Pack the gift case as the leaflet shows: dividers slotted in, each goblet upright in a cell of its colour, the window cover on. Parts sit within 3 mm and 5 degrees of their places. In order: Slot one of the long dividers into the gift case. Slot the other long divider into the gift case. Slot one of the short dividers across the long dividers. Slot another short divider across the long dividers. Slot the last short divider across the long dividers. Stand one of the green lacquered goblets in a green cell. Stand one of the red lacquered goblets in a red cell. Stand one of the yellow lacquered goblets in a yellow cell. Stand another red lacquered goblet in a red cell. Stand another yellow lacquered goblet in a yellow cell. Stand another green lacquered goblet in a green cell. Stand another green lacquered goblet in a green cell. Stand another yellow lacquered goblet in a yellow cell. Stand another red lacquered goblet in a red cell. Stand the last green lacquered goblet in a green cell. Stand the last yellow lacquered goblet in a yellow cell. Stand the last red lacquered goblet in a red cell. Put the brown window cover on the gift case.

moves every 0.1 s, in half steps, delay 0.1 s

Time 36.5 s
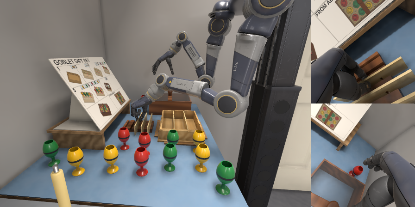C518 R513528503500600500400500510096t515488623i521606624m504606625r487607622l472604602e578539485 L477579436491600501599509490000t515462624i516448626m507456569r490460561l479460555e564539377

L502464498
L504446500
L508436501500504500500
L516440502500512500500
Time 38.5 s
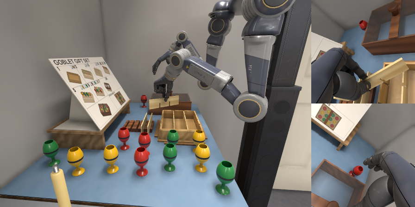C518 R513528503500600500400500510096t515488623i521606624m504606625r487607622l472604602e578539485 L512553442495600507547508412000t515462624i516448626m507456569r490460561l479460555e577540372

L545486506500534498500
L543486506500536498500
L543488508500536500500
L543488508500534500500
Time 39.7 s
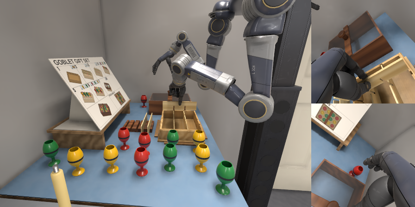C518 R513527503500600500400500510096t515488623i521606624m504606625r487607622l472604602e578539485 L531559445500600507497507400000t515462624i516448626m507456569r490460561l479460555e581540371

hold
L502500500
L504506500502502504500
L506512499503504508500
L506514497503504510500
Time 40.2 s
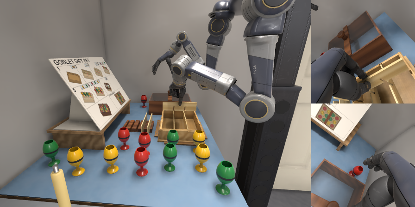C518 R513528503500600500400500510096t515488623i521606624m504606625r487607622l472604602e578539485 L531560445499600508496508400000t515462624i516448626m507456569r490460561l479460555e582540371

L506514499503502510500
L504516500
L504516500
L504512498
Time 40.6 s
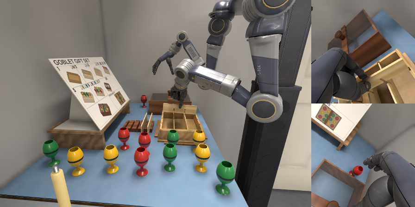C518 R513527503500600500400500510096t515488623i521606624m504606625r487607622l472604602e578539485 L532564445494599509494509401000t515462624i516448626m507456569r490460561l479460555e587539370

L504508498502502498500
L500508500501502494500
L496508500499500488500
L496506498
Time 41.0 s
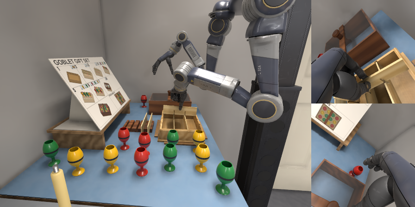C518 R513527503500600500400500510096t515488623i521606624m504606625r487607622l472604602e578539485 L532566445497599510493510401000t515462624i516448626m507456569r490460561l479460555e587539370

L498502498
hold
L502500500500500500500
hold
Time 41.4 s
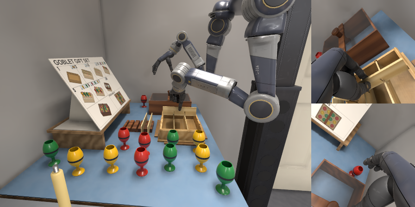C518 R513528503500600500400500510096t515488623i521606624m504606625r487607622l472604602e578539485 L532567445500600509494509401000t515462624i516448626m507456569r490460561l479460555e585539370

hold
L502504498
L502512498
L502524498500498498500
L502534498
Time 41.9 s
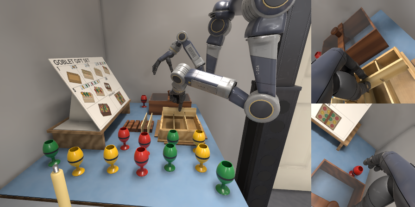C518 R513528503500600500400500510096t515488623i521606624m504606625r487607622l472604602e578539485 L531568445500600509494509401000t515462624i516448626m507456569r490460561l479460555e585539370

L502536498
L502534500
L502526500
L502516500
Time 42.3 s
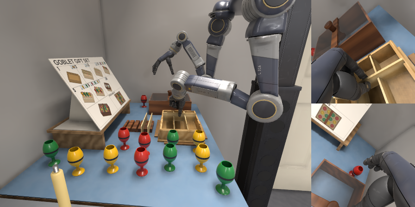C518 R513528503500600500400500510096t515488623i521606624m504606625r487607622l472604602e578539485 L532576445501600509495509401000t515462624i516448626m507456569r490460561l479460555e587539370

hold
L502500498
hold
hold
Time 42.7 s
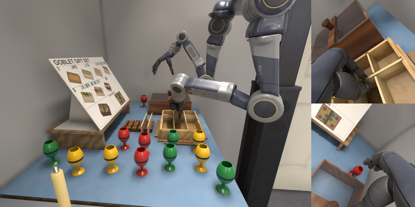C518 R513527503500600500400500510096t515488623i521606624m504606625r487607622l472604602e578539485 L532578445501600509495509401000t515462624i516448626m507456569r490460561l479460555e587539370

Lt501494498i501507498
L502498500t500498499i500502499
Lt500501500i500499500
L502492500t500502500i500498500
L502472498t500503500i499497500
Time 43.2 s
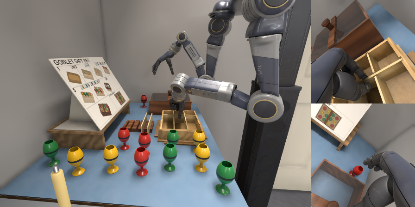C518 R513528503500600500400500510096t515488623i521606624m504606625r487607622l472604602e578539485 L532578445501600509495509401000t515463624i516447626m507456569r490460561l479460555e587539370

L502452498t500504500i499496500
L498438498500496500500t500508500i499489500m500500502r500500502l500500502
L492434497500492500500t500506500m500501503
L481450496500482500500m500501503r500500502
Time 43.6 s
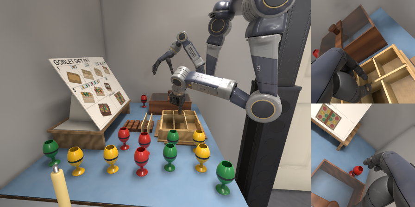C518 R513527503500600500400500510096t515488623i521606624m504606625r487607622l472604602e578539485 L531569445501600509496509401004t515468624i516441626m507456569r490460562l479460556e586539370

L473472495500474500500m500500502r500500502l500500502
L467486491500468500500m500500502r500500502l500501502
L463494490500464500500r500500502
L463496490500462502500m500500502
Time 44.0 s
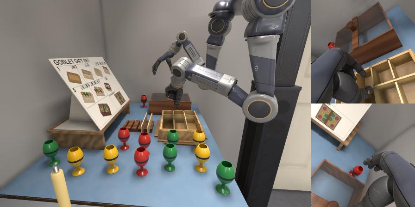C518 R513528503500600500400500510096t515488623i521606624m504606625r487607622l472604602e578539485 L526561444499600509514509401011t515472624i515434626m507457573r490460565l478460559e584540371

L463496490500462502500
L463498492500462500500
L463498492500462500500
L461498492500462500500
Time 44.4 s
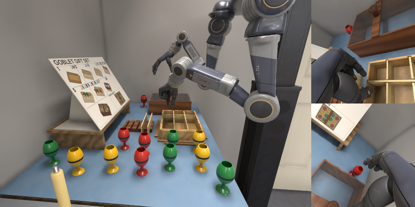C518 R513527503500600500400500510096t515488623i521606624m504606625r487607622l472604602e578539485 L517561442497600508541509409011t515472624i515434626m507457574r490460566l478461559e585540371

L461496490500462502500
L461496490500462502500
L463496492500460500500
L463496492500460500500
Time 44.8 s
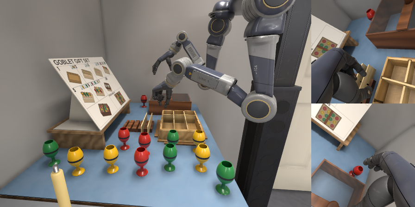C518 R513528503500600500400500510096t515488623i521606624m504606625r487607622l472604602e578539485 L508560440494600507565509425011t515472624i515434626m507457574r490460566l478461559e583540371

L463498492500462500500
L461498490500462500500
L461496490500462500500
L463496492498462500500
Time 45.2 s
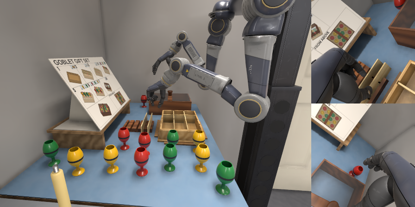C518 R513528503500600500400500510096t515488623i521606624m504606625r487607622l472604602e578539485 L499560438493600505584509447011t515472624i515434626m507457574r490460566l478461559e577540372

L463496492498462502500
L463498492500462502500
L465502491500466500500
L473518493500472500500
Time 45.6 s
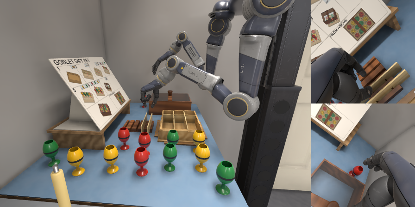C518 R513528503500600500400500510096t515488623i521606624m504606625r487607622l472604602e578539485 L490559436491600502596509473011t515472624i515434626m507457574r490460566l478461559e569540374

L479538494500478500500
L490552497500488500500
L498554498
L502534498
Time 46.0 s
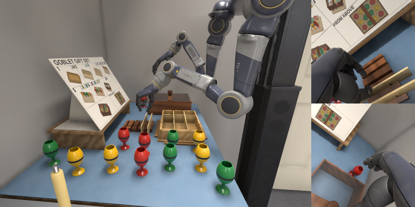C518 R513528503500600500400500510096t515488623i521606624m504606625r487607622l472604602e578539485 L485567435492600501599508489011t515472624i515434626m507457574r490460566l478461559e566539375

L502510498
hold
hold
L502516500500498500500t500496500i500507499
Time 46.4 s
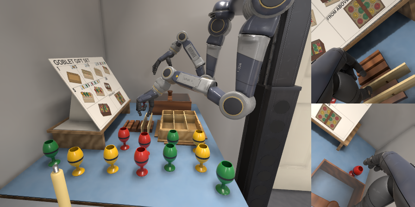C518 R513528503500600500400500510096t515488623i521606624m504606625r487607622l472604602e578539485 L485571435491600501599509489011t515472624i515434626m507457574r490460566l478461559e568540375

L502534500
L502536500t500496500
L500528498t500496500i500504500
L502516498t500496500
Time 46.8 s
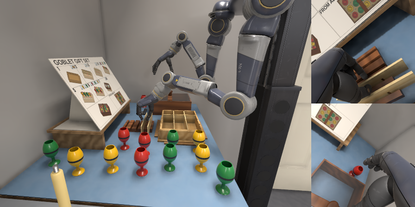C518 R513528503500600500400500510096t515488623i521606624m504606625r487607622l472604602e578539485 L485578435492600501599508490004t515468624i516441625m507457575r490460566l478461559e568540374

Lt500496500i500504500
L502500500t500496500i500504500
Lt500496500i500504500
Lt500496500i501504500
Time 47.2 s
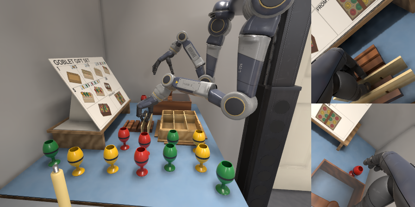C518 R513527503500600500400500510096t515488623i521606624m504606625r487607622l472604602e578539485 L485579435492600501599508490000t515463624i516445626m507457575r490460566l478461559e569540374

Lt500499499i500502499
Lt501495498i501506497m500500498r500499499l501500499
Lt501492497i501508497m500500497r500500497l501500497
hold
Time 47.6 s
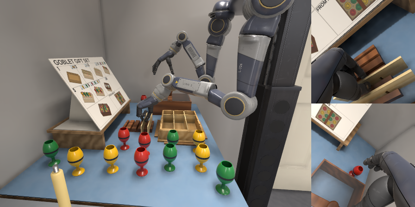C518 R513528503500600500400500510096t515488623i521606624m504606625r487607622l472604602e578539485 L485579435492600501599508490000t515462624i516447625m507457573r490460565l479461559e569540374

Lt501493498
hold
Lt502493498
hold
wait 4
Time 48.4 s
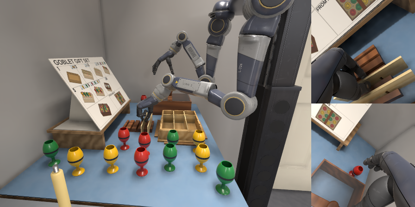C518 R513528503500600500400500510096t515488623i521606624m504606625r487607622l472604602e578539485 L485579435492600501599509490000t516462624i516447625m507457572r490460563l479461556e569540374

hold
L502482498
L502464498
L502446500
L506436499500504500500
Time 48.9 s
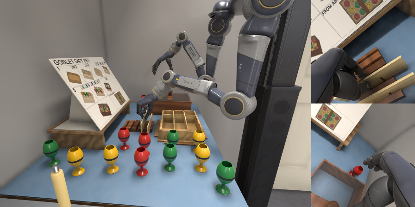C518 R513528503500600500400500510096t515488623i521606624m504606625r487607622l472604602e578539485 L485574435491600501599509490000t516462624i516447625m507457572r490460563l479461556e568540375

L514440497500512500500
L522452496500520500500
L530468495500526500500
L536480494500532500500
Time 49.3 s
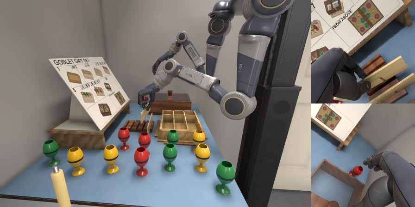C518 R513528503500600500400500510096t515488623i521606624m504606625r487607622l472604602e578539485 L488562435491600502597509480000t516462624i516447625m507457572r490460563l479461556e569540374

L538484494500536500500
L538486494500536500500
L538486494500534500500
L538486494500534500500
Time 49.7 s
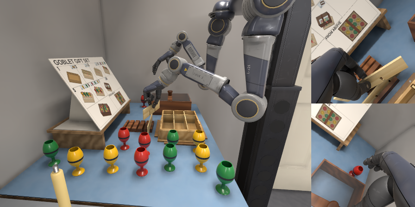C518 R513527503500600500400500510096t515488623i521606624m504606625r487607622l472604602e578539485 L496559434492600504589509455000t516462624i516447625m507457572r490460563l479461556e576540372

L538486494500536500500
L538486494500536500500
L538486494500536498500
L538486494498536498500
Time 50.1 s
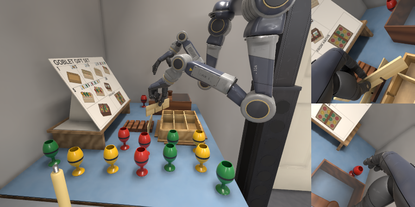C518 R513528503500600500400500510096t515488623i521606624m504606625r487607622l472604602e578539485 L504556433493600506574509433000t516462624i516447625m507457572r490460563l479461556e582540371

L538486496498536500500
L538488496500536500500
L538486494500534500500
L538486494500534498500
